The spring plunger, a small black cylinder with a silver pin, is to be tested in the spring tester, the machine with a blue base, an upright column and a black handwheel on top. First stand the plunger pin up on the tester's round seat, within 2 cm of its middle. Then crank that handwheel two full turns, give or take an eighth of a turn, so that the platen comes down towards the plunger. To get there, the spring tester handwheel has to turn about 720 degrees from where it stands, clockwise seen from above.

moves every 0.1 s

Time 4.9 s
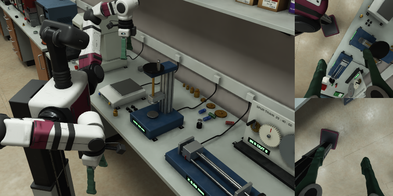C533 R459682412500600500482500402100e409610385 L476638560500600500518500598100e433606595

hold
R500502500 L500502500
R500508500e500508500 L500508500e500508500
R500516500e500517500 L500516500e499516499
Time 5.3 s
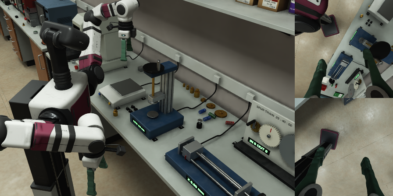C533 R459684412500600500482500402100e409611385 L476640559500600500518500598100e434607595

R500522500e500521500 L500522500e500522501
R500526500e502520500 L500526500e503525504
R500523500e501519500 L500523500e502523503
R501519500e500519500 L500519500e500519500
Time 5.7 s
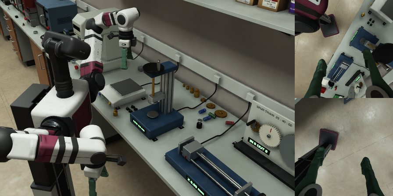C533 R459696412500600500482500402100e410620385 L476651560500600500518500598100e434618597

R500518500e499519500 L500518500e499518499
R499519500e500520500 L500519500e500519499
R500520500e500520500 L500520500e500520500
R500519500e500520500 L500519500e500520500
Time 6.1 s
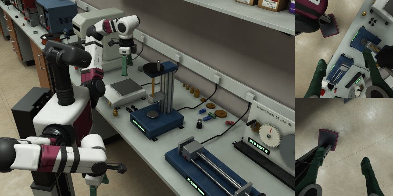C533 R459703412500600500482500402100e410629385 L476659560500600500518500598100e434626596

R500517500e499520500 L500517500e499518499
R500512500e497519500 L500512500e497514495
hold
hold
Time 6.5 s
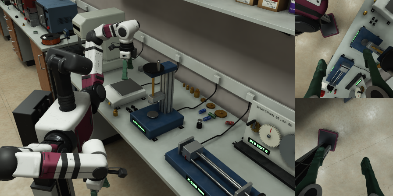C533 R459708412500600500482500402100e409636385 L476664559500600500518500598100e433632595

hold
hold
hold
L506499492494496502464
